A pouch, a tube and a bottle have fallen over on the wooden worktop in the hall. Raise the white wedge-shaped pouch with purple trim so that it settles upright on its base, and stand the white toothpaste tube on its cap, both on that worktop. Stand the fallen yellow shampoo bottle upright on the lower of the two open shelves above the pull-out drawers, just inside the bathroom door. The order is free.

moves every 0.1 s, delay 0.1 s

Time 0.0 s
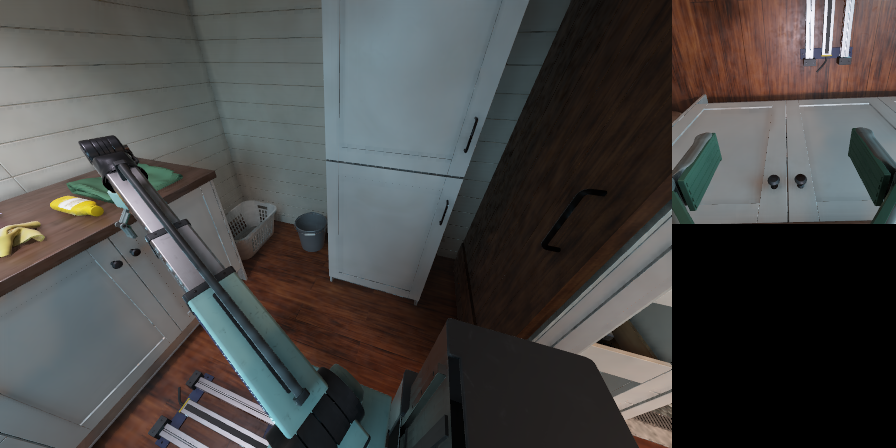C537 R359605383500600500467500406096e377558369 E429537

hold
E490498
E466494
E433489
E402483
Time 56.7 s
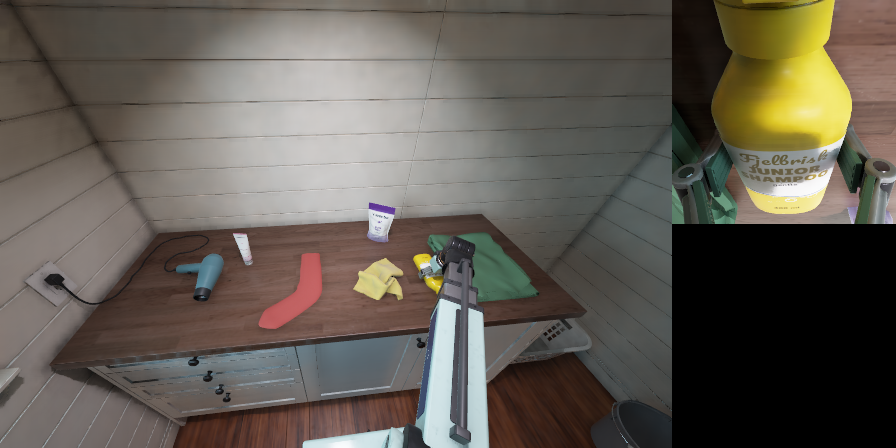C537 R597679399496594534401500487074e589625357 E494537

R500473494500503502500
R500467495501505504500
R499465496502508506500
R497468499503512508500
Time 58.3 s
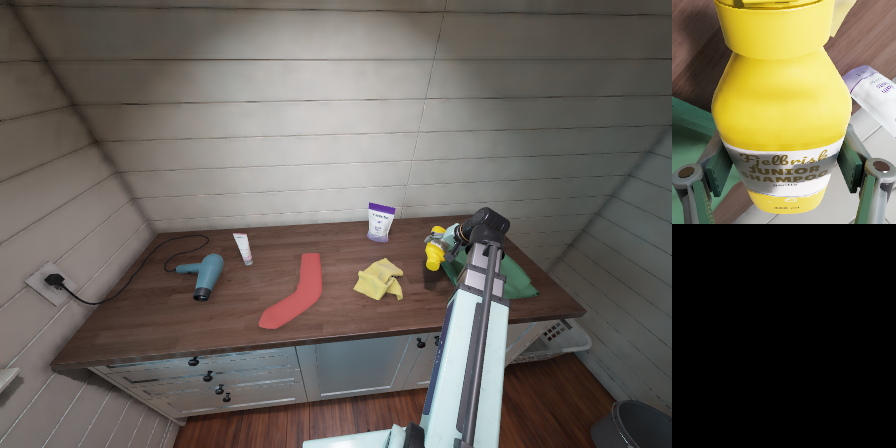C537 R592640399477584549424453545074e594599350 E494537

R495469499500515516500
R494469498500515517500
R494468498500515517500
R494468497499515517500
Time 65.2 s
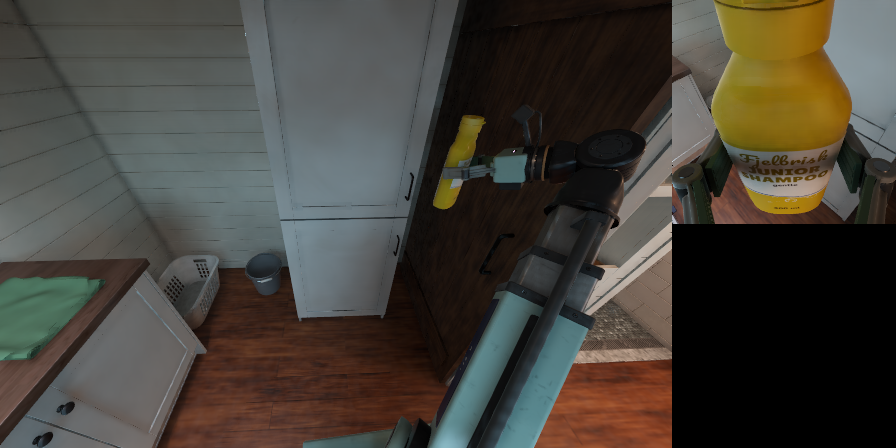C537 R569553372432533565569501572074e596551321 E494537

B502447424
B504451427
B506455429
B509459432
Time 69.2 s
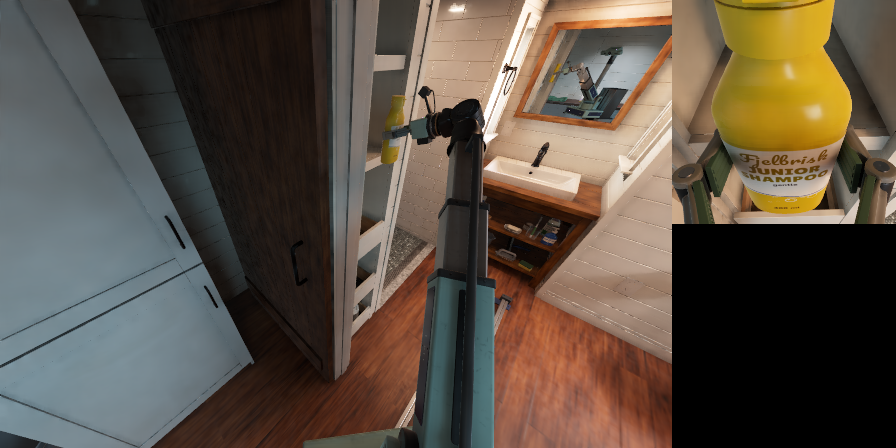C537 R546553446432533565569501572074e580547385 E494537

R463500547
R460500543
R460502540
R464504535
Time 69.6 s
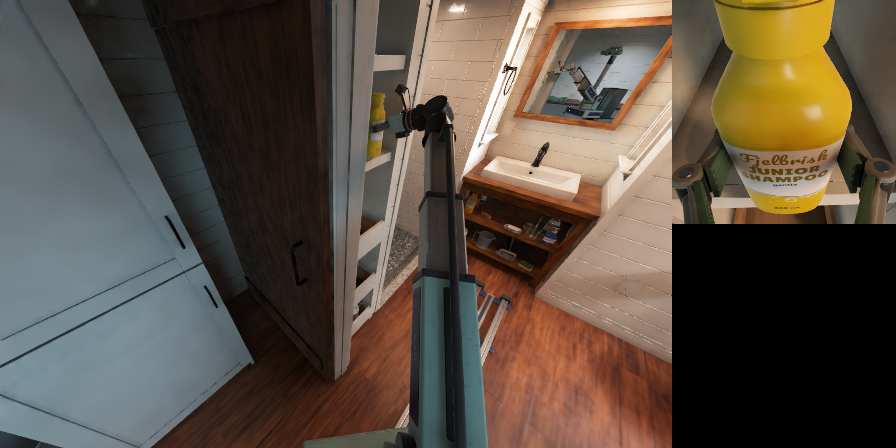C537 R533554463432534565569501572074e569547402 E494537

R469505530
R476506522
R483506516
R490505509
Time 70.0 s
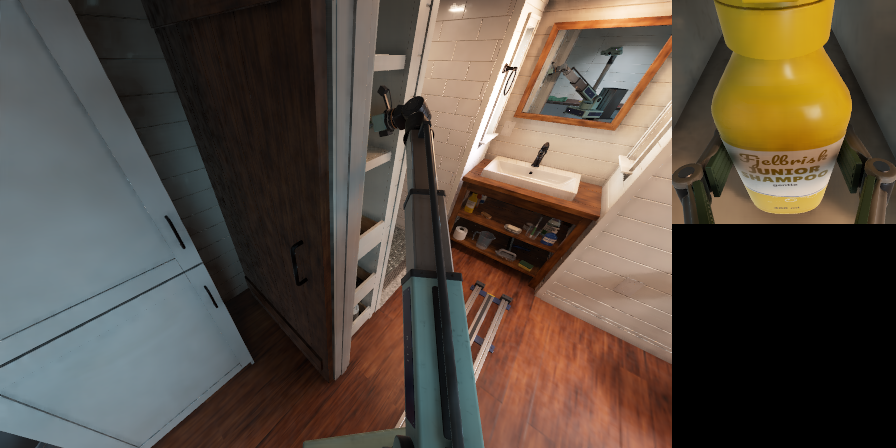C537 R522556473432533565569501572074e559548413 E494537

R496503504
R499501501
hold
hold
hold
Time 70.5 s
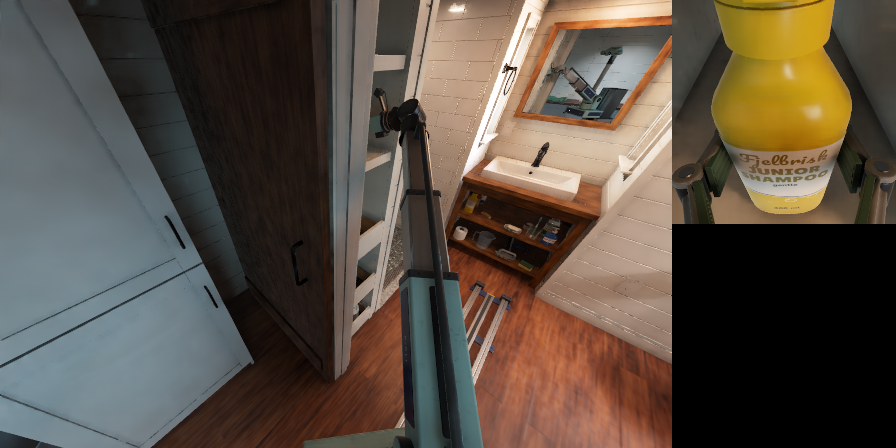C537 R520558475432533565569501572074e556550415 E494537

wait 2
R500500499
R500503499
R500505500
R500506500
R500506500
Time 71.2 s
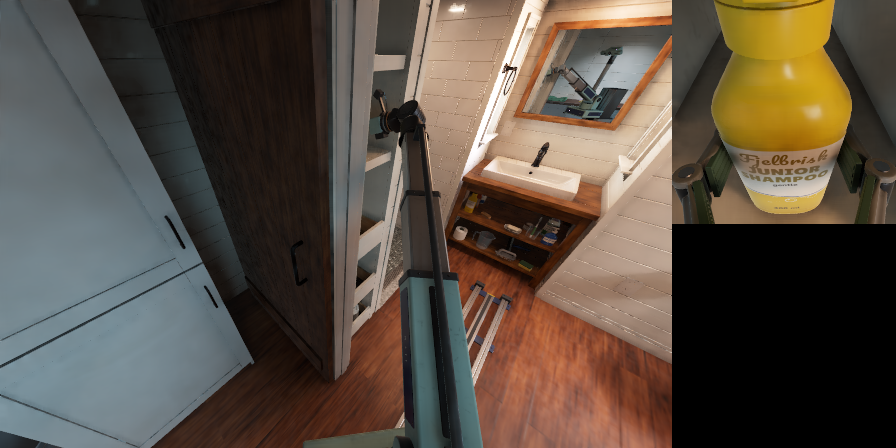C537 R520559475432533565569501572074e556551415 E494537

R500506499
R500506500
R500499500
hold
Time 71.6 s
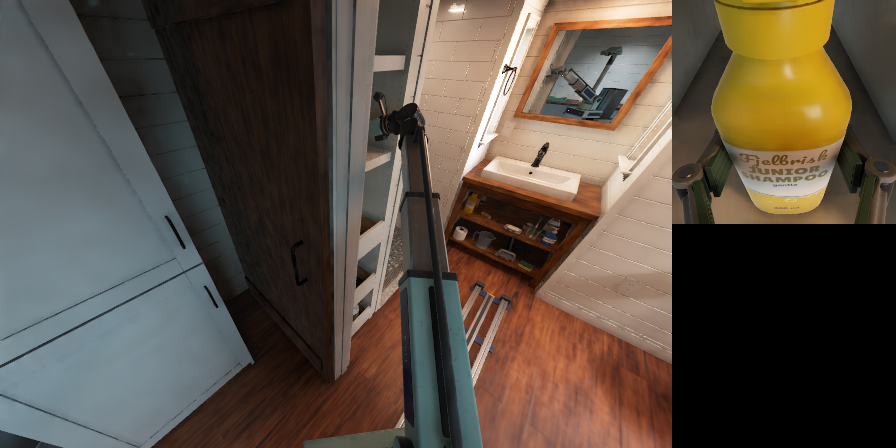C537 R520560475432533566569500572074e556552415 E494537

hold
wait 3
R500500500500500500522
hold
hold
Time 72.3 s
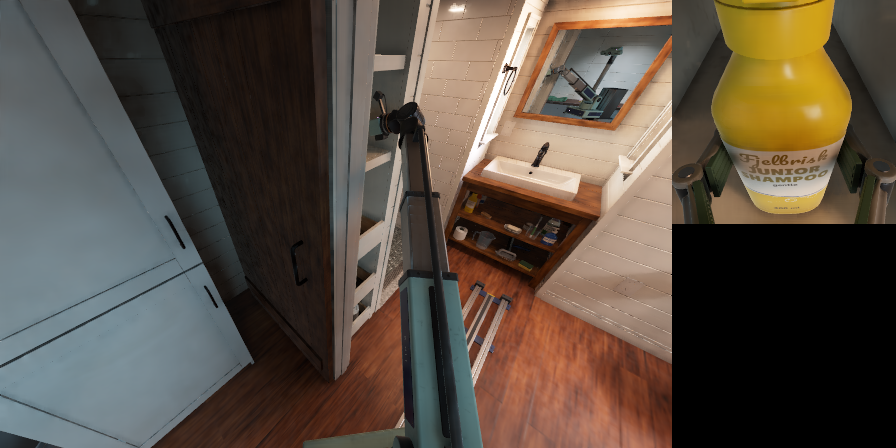C537 R520560475432533565569500572074e556552415 E494537

hold
hold
hold
R501500498
R505500495
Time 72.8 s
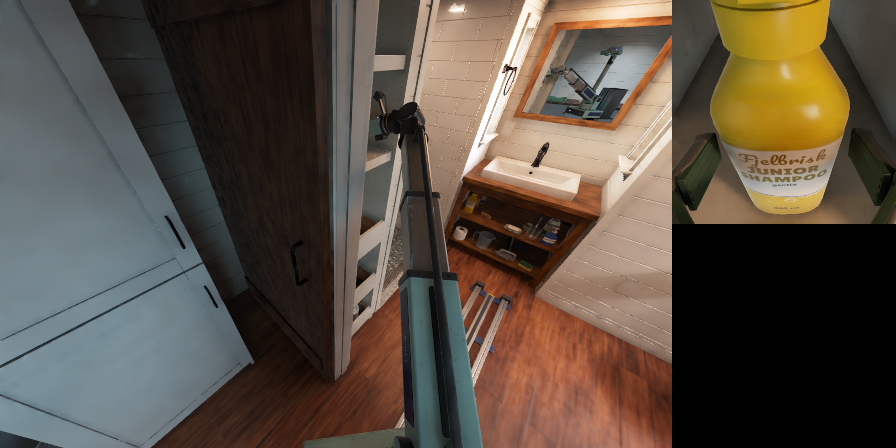C537 R520560475432533565569500572096e556552415 E494537

R511499490
R520499481
R528498473
R535498465
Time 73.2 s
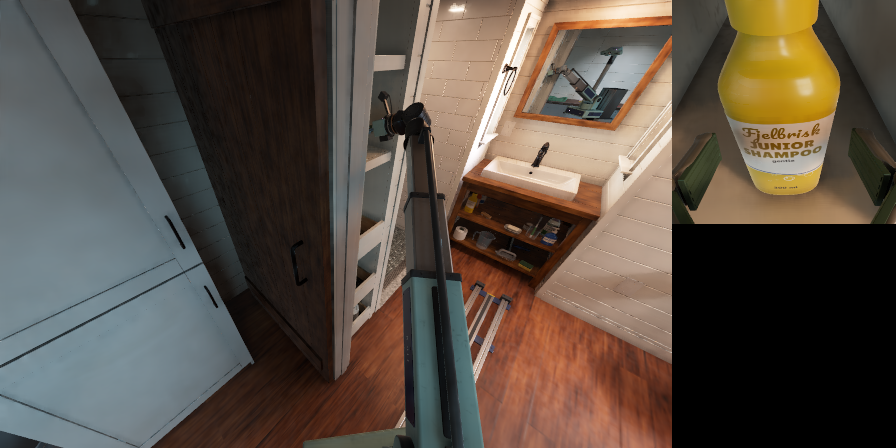C537 R526560469432533565569500572096e562552409 E494537

R539498462
R539498462
R535498467
R527498475
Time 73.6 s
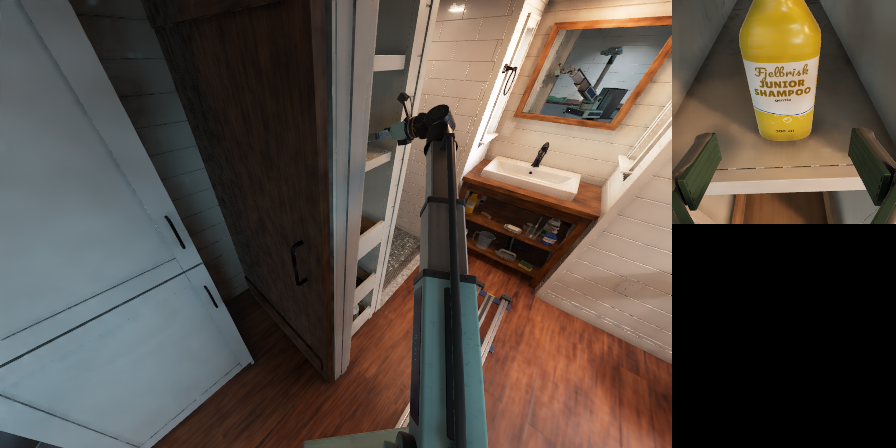C537 R540559456432533565570501572096e573552397 E494537

R517499483
R509500492
R503500497
hold
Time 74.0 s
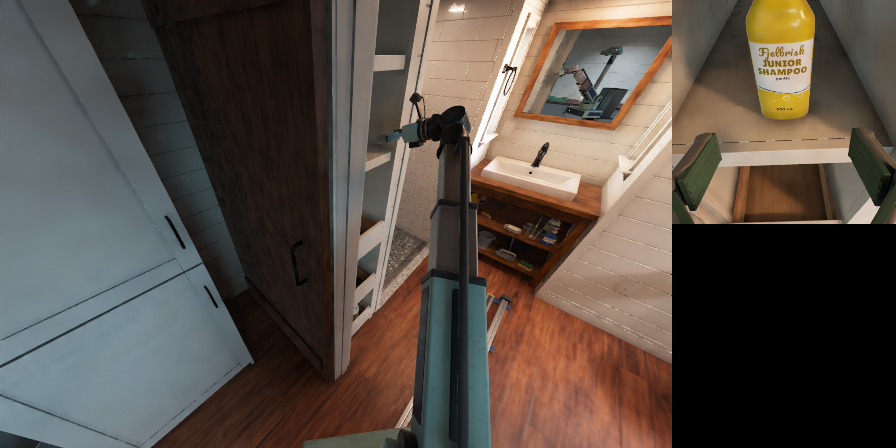C537 R544559451432533565569500572096e577551393 E494537

hold
hold
hold
hold
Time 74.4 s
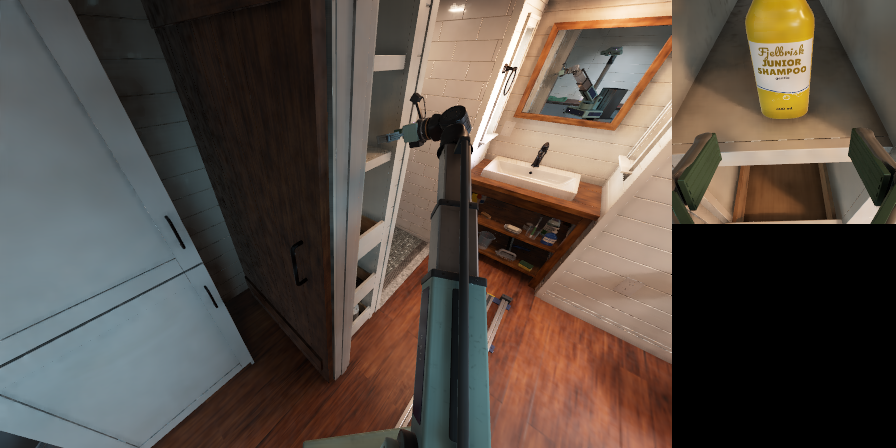C537 R544558451432533565569500572096e577551393 E494537

hold
hold
hold
hold
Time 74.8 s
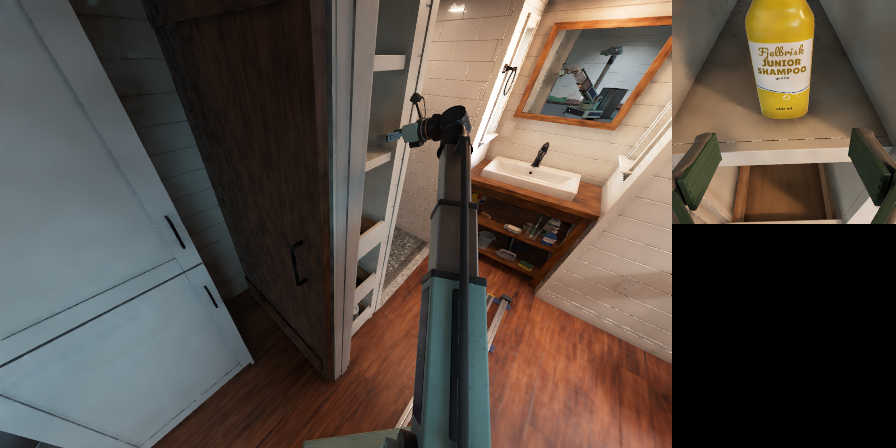C537 R544558451432533565569500572096e577551393 E494537

done
